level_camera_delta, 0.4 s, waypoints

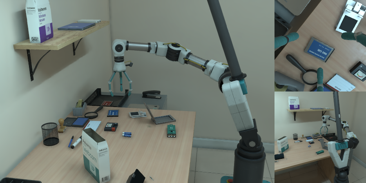R -120 696 1952, 1 100 0, 0 0 -100, 104, tips 0 -59 200, 50 29 200, -51 29 200. Base. Camera 825, -1 33 94, 100 3 0

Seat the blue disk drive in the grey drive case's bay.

R450568489500500501493t500502500i498499500m502499500 B500500500
